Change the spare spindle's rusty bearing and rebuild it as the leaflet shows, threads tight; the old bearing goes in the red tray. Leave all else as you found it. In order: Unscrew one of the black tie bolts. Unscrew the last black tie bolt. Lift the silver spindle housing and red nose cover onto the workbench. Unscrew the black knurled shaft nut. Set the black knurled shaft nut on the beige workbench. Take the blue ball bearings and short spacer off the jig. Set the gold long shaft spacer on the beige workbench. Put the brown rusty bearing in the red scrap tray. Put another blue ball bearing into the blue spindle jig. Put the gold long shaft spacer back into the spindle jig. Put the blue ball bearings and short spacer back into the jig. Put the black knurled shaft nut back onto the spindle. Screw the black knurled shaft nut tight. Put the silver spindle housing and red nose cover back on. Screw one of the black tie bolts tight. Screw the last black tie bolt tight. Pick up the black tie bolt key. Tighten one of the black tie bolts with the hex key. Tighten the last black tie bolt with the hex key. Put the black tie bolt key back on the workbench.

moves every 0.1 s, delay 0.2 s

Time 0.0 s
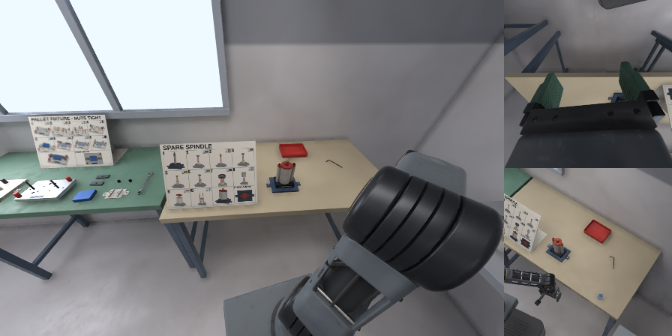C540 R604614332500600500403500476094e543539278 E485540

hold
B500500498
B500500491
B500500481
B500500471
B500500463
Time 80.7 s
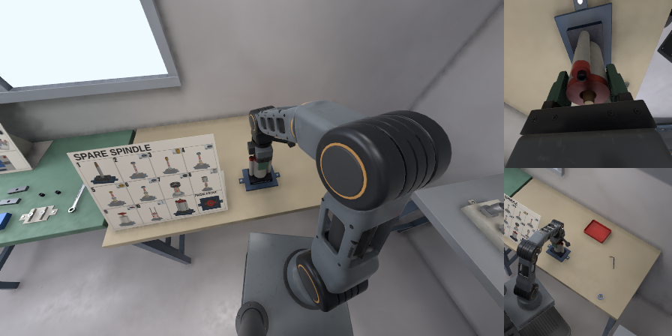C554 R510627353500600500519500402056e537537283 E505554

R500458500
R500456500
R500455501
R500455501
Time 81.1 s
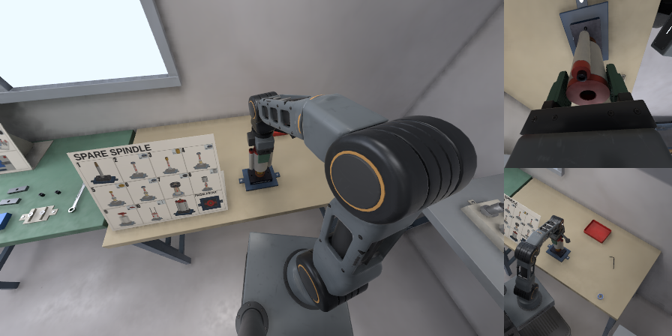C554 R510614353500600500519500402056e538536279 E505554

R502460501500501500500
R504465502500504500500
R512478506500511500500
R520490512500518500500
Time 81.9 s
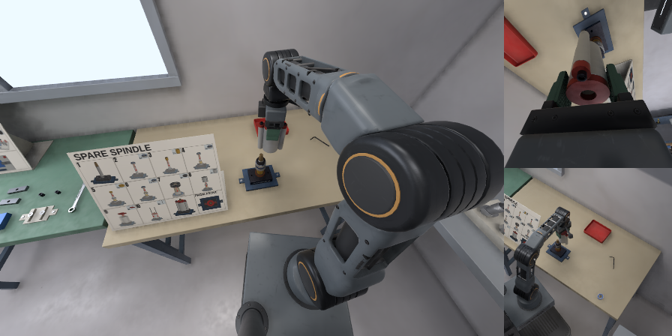C554 R520595359500600500488500401056e541535276 E505554

R543523524500537500500
R543523525501538500500
R543523525501538499500
R543523524500537499500
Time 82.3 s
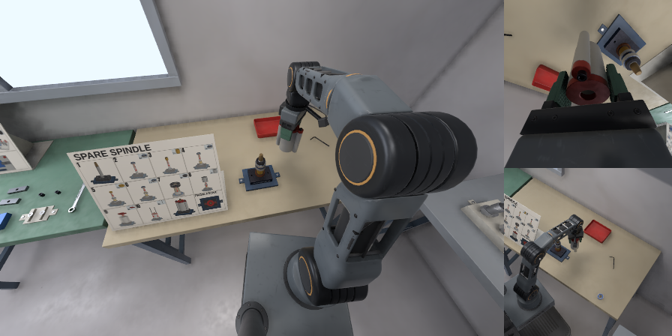C554 R538605368500600499438499421056e543537285 E505554

R543523524500537500500
R543523524500538500500
R542522523501537500500
R539521522501534499500
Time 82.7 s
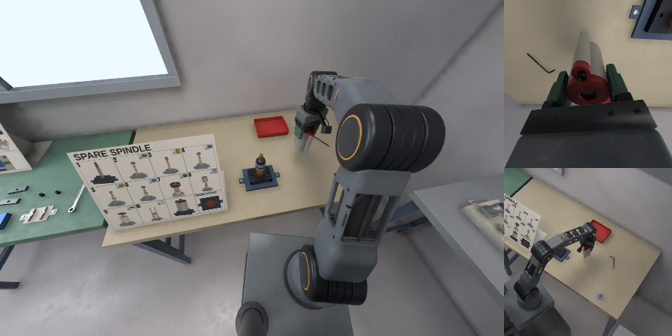C554 R557615379500600500406500466056e548542296 E505554

R531519518500527499500
R523519514500521500500
R515519509501514500500
R509518505501508500500
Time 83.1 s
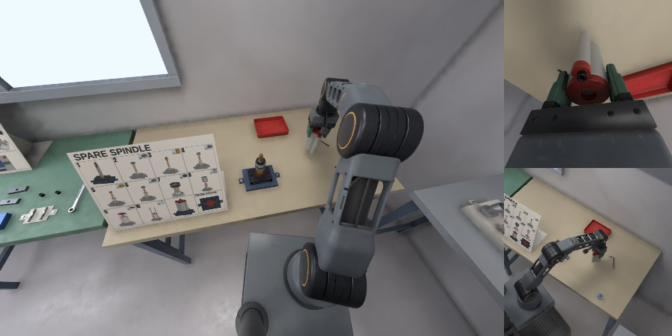C554 R572625387500600499401500512056e555549307 E505554

R504514502500504500500
R501511501
R500509500
R499509499
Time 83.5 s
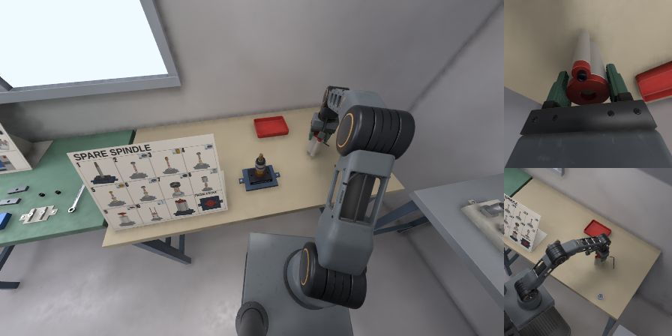C554 R576632389500600500403500523056e557554312 E505554

R500509500
R500509500
R500505500
hold
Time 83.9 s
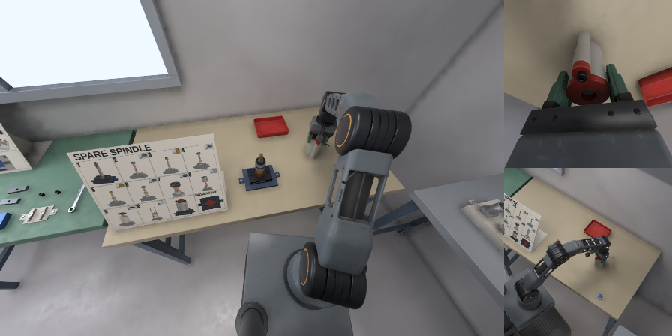C554 R576637390500600500403500523056e558555313 E505554

hold
R500498500
hold
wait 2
R500500500500500500520
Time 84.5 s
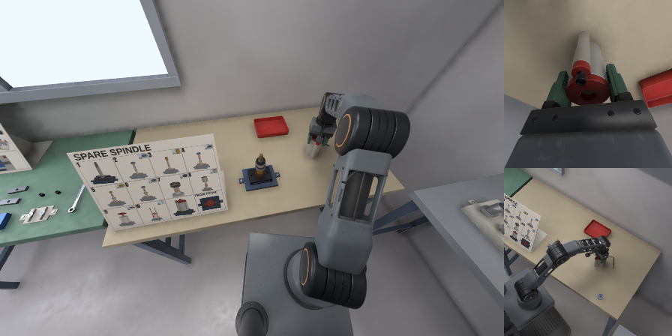C554 R576638390500600500403500523056e558555314 E505554

hold
hold
hold
hold
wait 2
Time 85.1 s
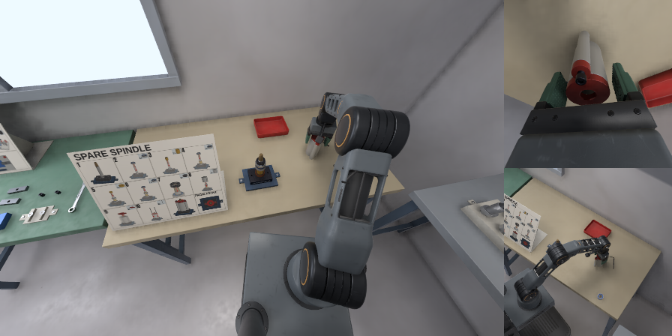C554 R576638390500600500403500523076e558555314 E505554

hold
R500489499
R500477499
R499468499500501500500
R496466498500503500497
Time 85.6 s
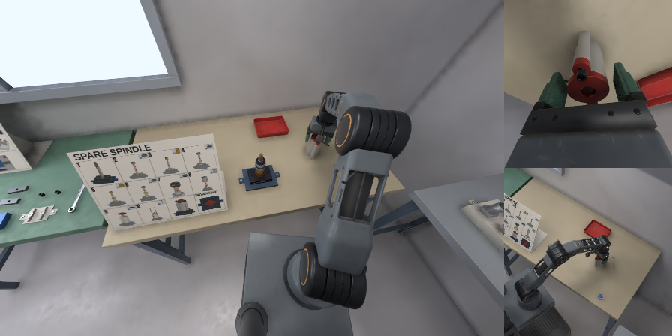C554 R576635389500600500403500523076e558555313 E505554

R490469495500510500500
R483475490500518500500
R475484486500526500500
R469490483500531500494
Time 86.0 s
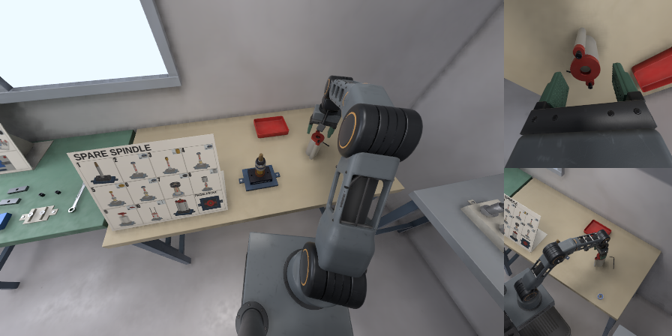C554 R573621388500600500406500533073e556551309 E505554

R466493481500534500500
R465494480499536500497
R464494479499537500500
R464494480500537500497
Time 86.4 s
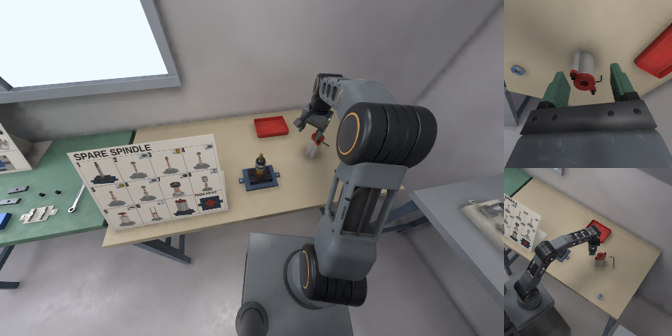C554 R559617380500600500431500572064e550544300 E505554

R464494480500537500500
R464494480500537500496
R464494480500537500500
R465493479500537501497
